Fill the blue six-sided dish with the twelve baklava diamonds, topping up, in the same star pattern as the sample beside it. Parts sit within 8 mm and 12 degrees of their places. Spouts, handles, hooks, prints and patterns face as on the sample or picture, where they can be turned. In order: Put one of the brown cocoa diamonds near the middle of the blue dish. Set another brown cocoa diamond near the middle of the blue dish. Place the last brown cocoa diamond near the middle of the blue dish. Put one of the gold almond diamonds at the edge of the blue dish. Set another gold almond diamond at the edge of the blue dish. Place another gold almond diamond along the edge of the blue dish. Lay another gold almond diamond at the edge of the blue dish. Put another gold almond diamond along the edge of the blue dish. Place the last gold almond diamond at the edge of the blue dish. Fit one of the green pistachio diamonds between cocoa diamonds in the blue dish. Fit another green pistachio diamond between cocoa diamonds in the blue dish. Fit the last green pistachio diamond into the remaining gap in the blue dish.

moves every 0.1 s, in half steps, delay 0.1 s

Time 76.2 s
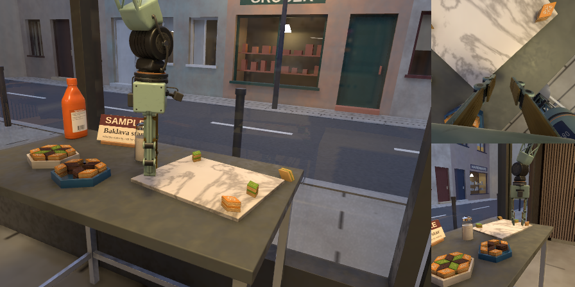C517 R460579456498600501509501400046e425396403

R601502465498508496500
R601502466498508496500
R602502464498508496500
R602502464497508495500
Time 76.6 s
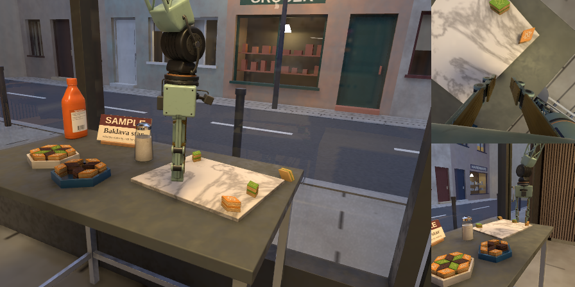C517 R479579450498600501504501400046e434398400

R601504465497506495500
R601506466500506496500
R599510465500508496500
R585516470498508496500
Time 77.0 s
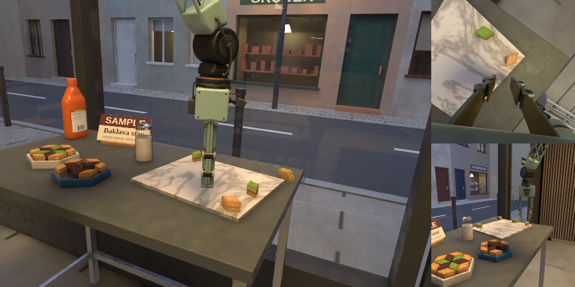C517 R500580443498600501499501400046e445401395

R569522478498508496500
R542522486498508496500
R519518493498508496500
R504508500
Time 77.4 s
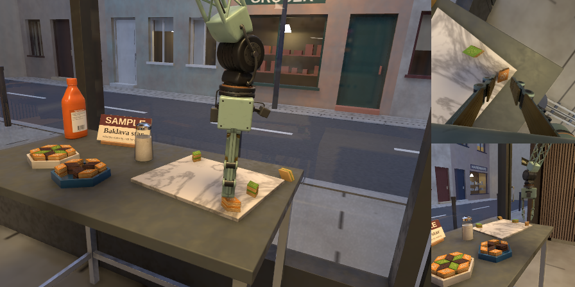C517 R512584438498600500492500400046e456407394

hold
hold
hold
R501514502
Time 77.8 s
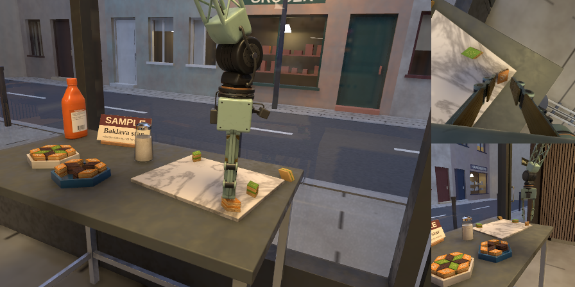C517 R512584438500600500492500400046e455407394

R500528500
R500534500
R500528500
R500516500
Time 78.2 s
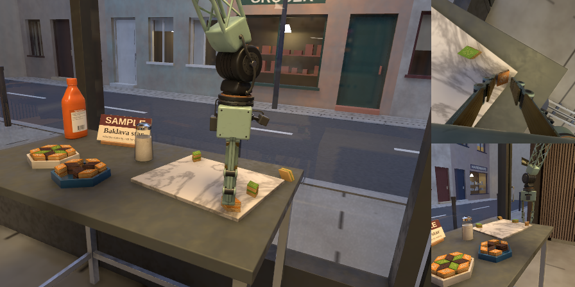C517 R512590438499600500492499400046e458410396

R500508500
hold
R498500501502500499487
hold
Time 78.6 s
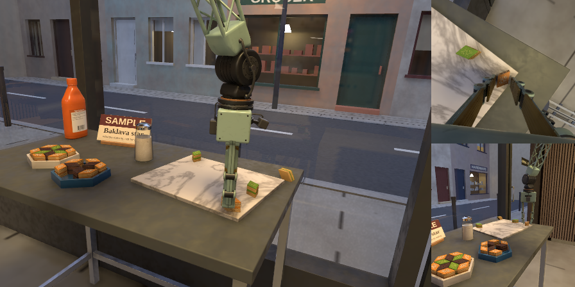C517 R512591439500600500492500400046e458410397

hold
hold
hold
hold
R500482500
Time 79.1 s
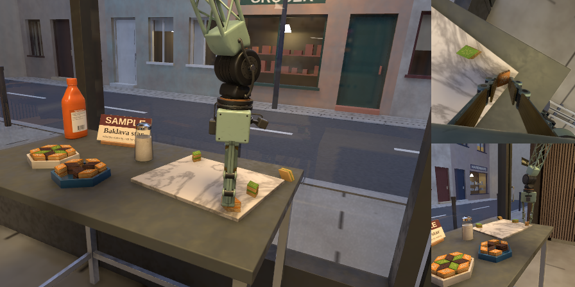C517 R512591439500600500492500400033e458410396

R496460500
R472440507500498500500
R445438515498496501500
R417452522498494501500
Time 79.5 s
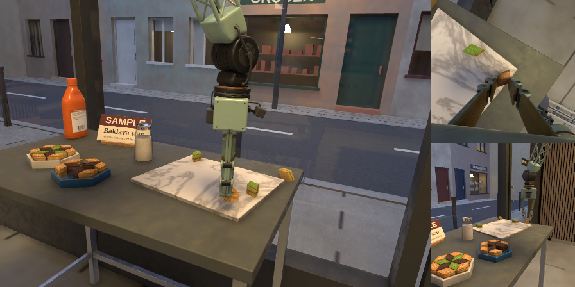C517 R507581440500600501493501400033e450403393

R401470526498492501500
R393486527498492501500
R392494530499492503500
R392498530500494504500
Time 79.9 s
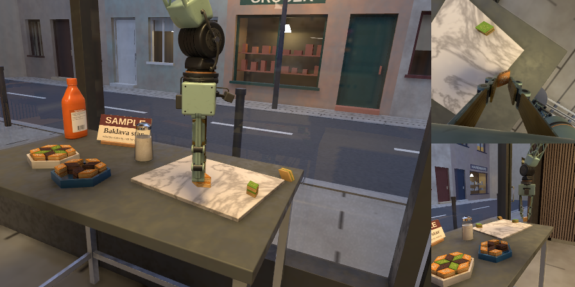C517 R485577446502600500499500400033e436397396

R392500530502494504500
R390500529502492504500
R390502529500492504500
R391500528500494504500
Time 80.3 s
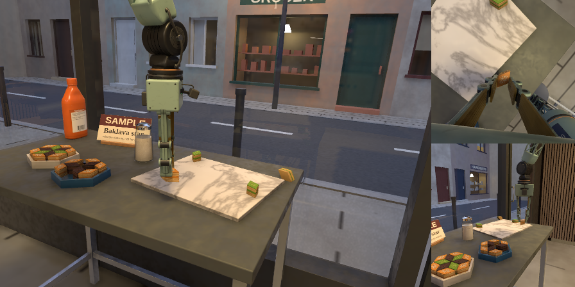C517 R463576451502600500504500400033e423393399

R392500530500494504500
R391500528500492504500
R391502531500492504500
R390502529502494504500
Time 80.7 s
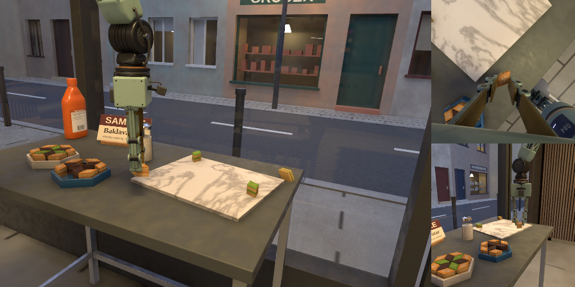C517 R440576457502600499509499400033e410391403

R391500528502494504500
R391500528501492506500
R391502531501492506500
R391502531500492504500
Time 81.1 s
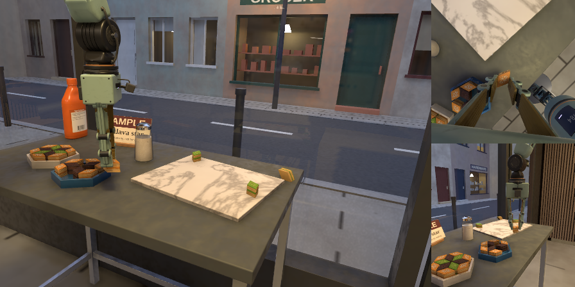C517 R417576463502600500514499401033e397390407

R390502529500494504500
R392506530501494506500
R394510529503492505500
R408516525502492504500
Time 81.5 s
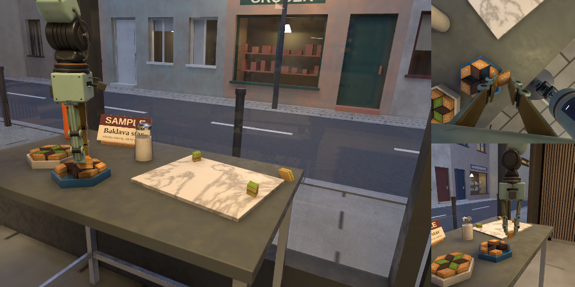C517 R395577469502600500519499402033e384391411

R427520520500494504500
R458520514501494506500
R481516507501494506500
R496510500
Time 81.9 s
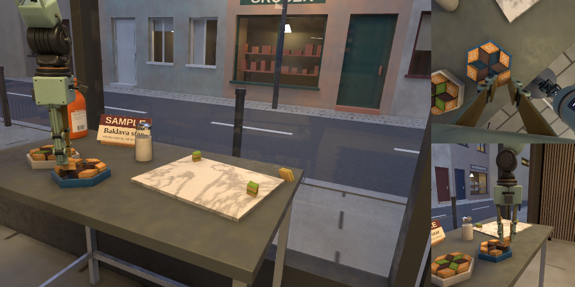C517 R384581472501600499523499403033e379393415

R501504502502498504500
hold
hold
hold
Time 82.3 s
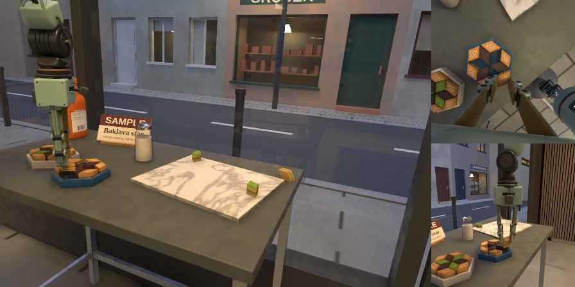C517 R384581472500600500524500403033e379393415

R498510501
R498522501
R499536503
R499540503
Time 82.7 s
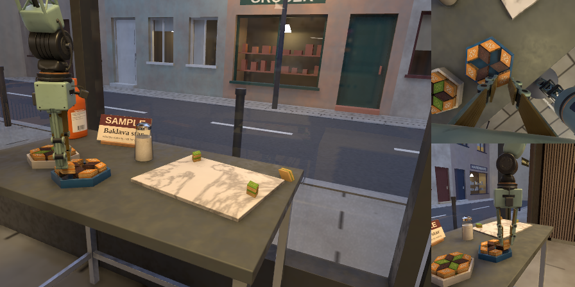C517 R384585472500600500524500403033e380395419

R500534500
R500524500
R499512498
R499508498
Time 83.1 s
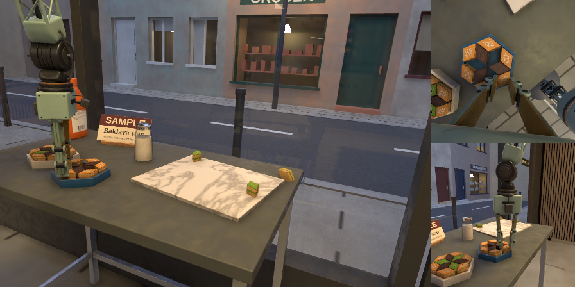C517 R384591472500600500524500403033e380399424

R500504500
hold
hold
hold
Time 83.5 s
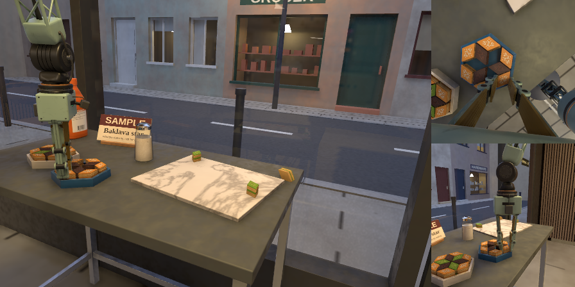C517 R384591472500600500524500403033e380399424

R500502500500500500505
hold
hold
hold
hold
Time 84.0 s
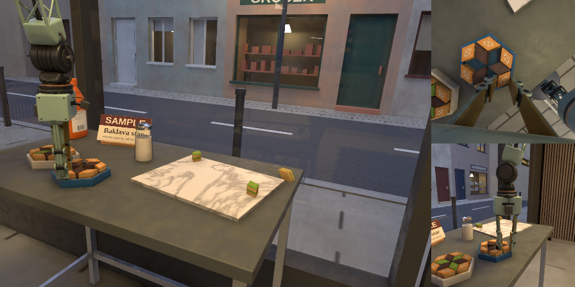C517 R384592472500600500524500403038e380399424

hold
R500480500
R506460499500498500500
R534446497500492500500
R565450497500486500507
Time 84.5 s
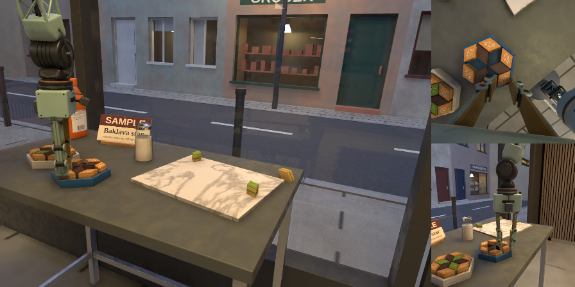C517 R385586472500600500525500403038e381395418

R593464495498482501500
R608480494500480500500
R615494493499480498500
R616498492498480496500
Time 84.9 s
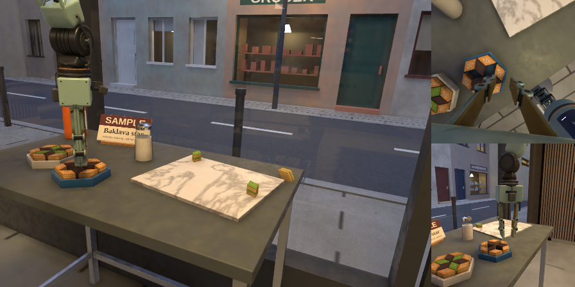C517 R405580471499600501538501408045e394393413

R615500493498480496500
R616502492498482496500
R616502492500482496500
R616502492500480496500
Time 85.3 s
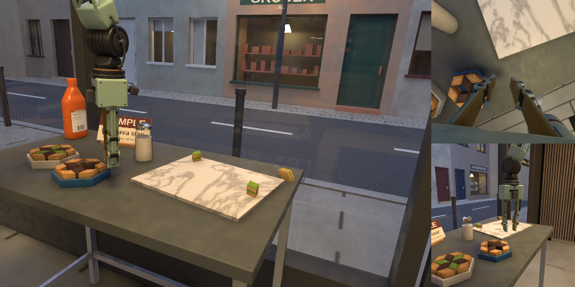C517 R428579470498600500551501414045e408395411

R616502492500480496500
R617502494500480496500
R617502494500480496500
R616502492499482494500
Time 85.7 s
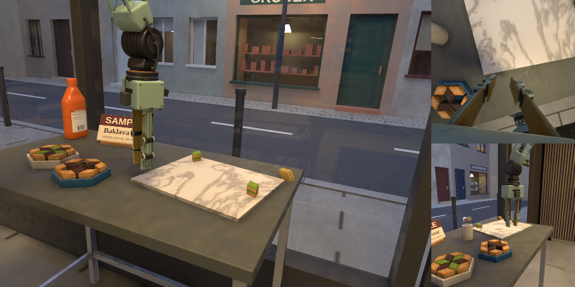C517 R452579469498600500563502422045e422398410

R616502492499482494500
R615502493500480496500
R616502492500480496500
R617504494500482496500
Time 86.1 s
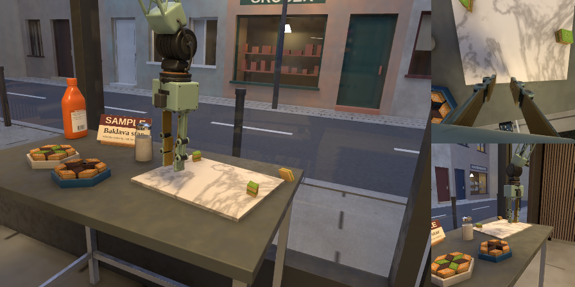C517 R476579467498600500573502432045e435403408

R616502492500482496500
R616502492500480496500
R617502494500480496500
R615504493500480496500
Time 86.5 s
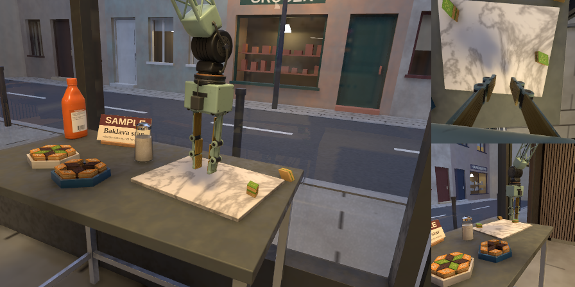C517 R500579466498600500582502443045e448410407

R616508492500482496500
R613510494500482496500
R596516496500480496500
R573522496500480496500
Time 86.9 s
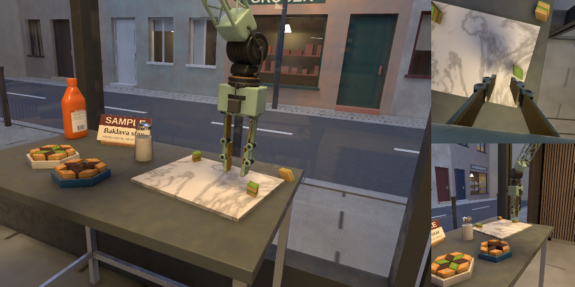C517 R523580465498600500589502455045e461418407

R546522498502486495500
R521518498502492495500
R504510500500496496500
hold
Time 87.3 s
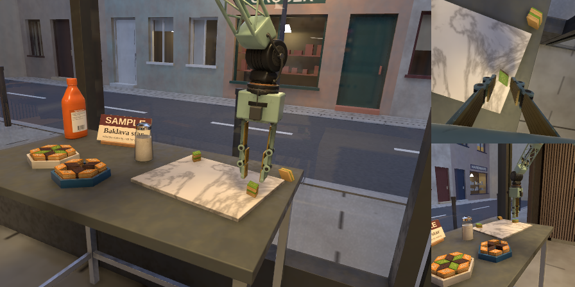C517 R532584464499600500593501463045e465422407

hold
hold
R500514500
R500528500
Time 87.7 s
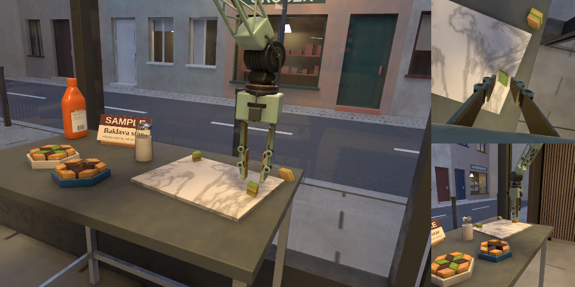C517 R532585464500600500593500464045e465422407

R500530500
R501518502
R500508500
R500506500
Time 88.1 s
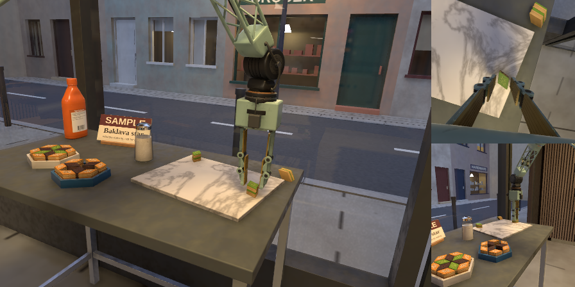C517 R532590464500600500593500464045e466424409

hold
hold
R500500500500500500488
hold
hold
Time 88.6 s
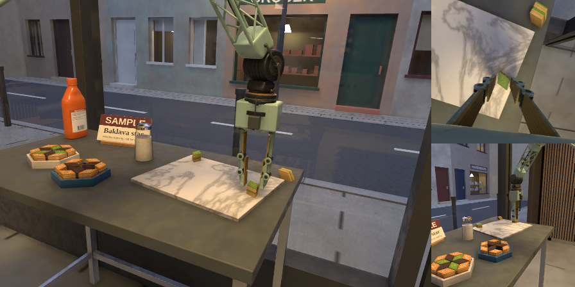C517 R532590464500600500593500464045e466425409

hold
hold
hold
R500480500
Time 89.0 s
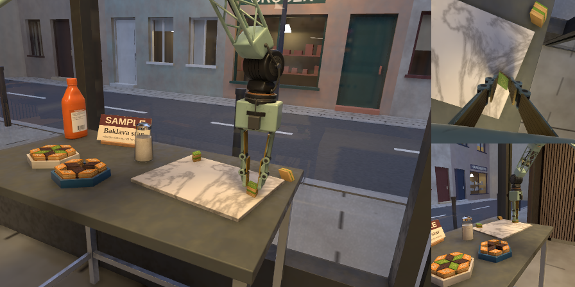C517 R532590464500600500593500464033e466425409

R494458501
R470440508
R444438514500498500500
R416452519
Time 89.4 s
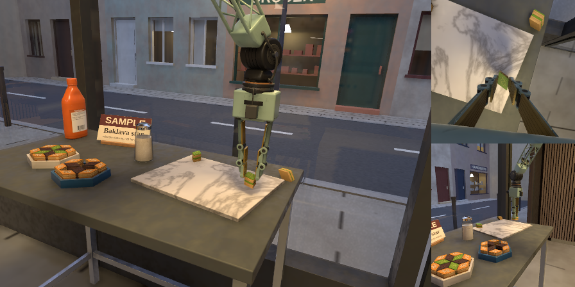C517 R526580466500600500593500464033e459417407

R400468522
R390486525499498503500
R389494527
R388498526499498503500
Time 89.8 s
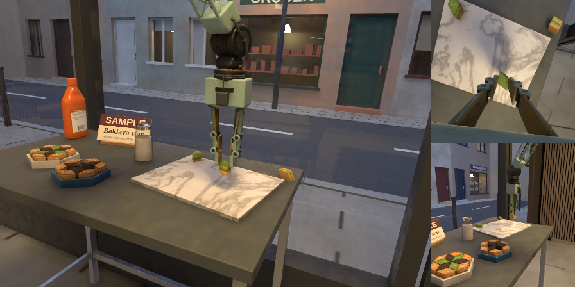C517 R504575470501600500594499465033e445409408

R388500526499498503500
R387502524
R388500526500498504500
R388500526500498504500
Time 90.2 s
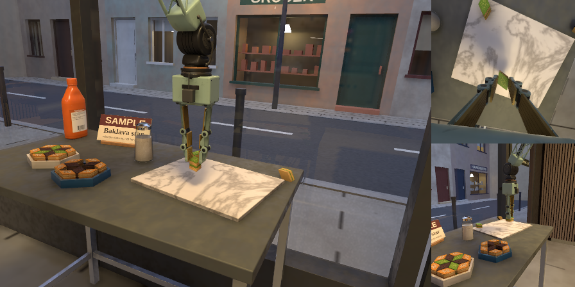C517 R480575475501600500594499466033e432404411

R388500526
R389500527500498504500
R386500526
R388502526500498504500
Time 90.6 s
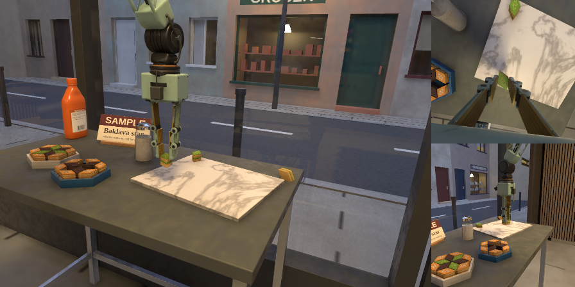C517 R457575481501600500595499467033e419400414

R388502526501498502500
R389500527
R389500527500498504500
R389500527
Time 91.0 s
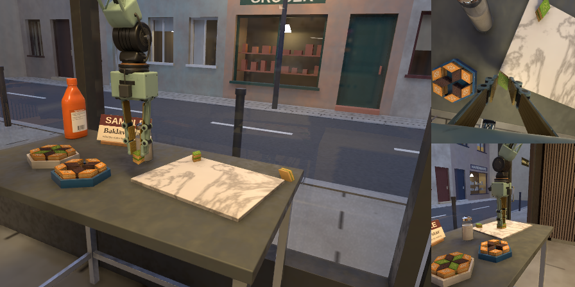C517 R433575486502600500595498469033e406398417

R388502526500496504500
R386500526
R388502526
R389506527
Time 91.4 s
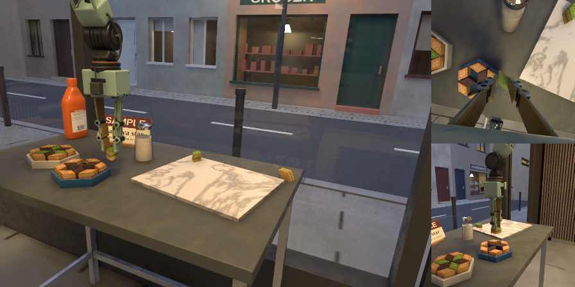C517 R410575491502600499595498470033e393398420

R391510526502498504500
R407516523
R428520517500498504500
R459520511501498506500
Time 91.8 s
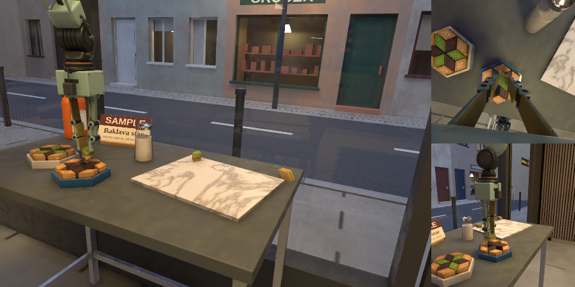C517 R390578495502600500596498471033e382399425

R481516507
R496508502502498504500
hold
hold
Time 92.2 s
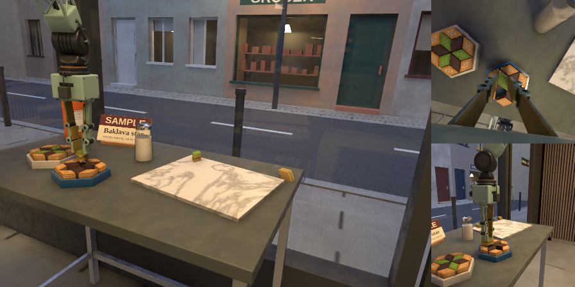C517 R388580496501600500596499472033e381401426

hold
hold
R500510500
R500520500
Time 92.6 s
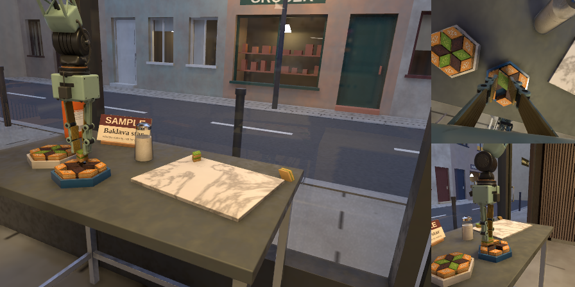C517 R388581496500600500596500472033e381401427

R500528500
R500528500
R500524500
R500520500
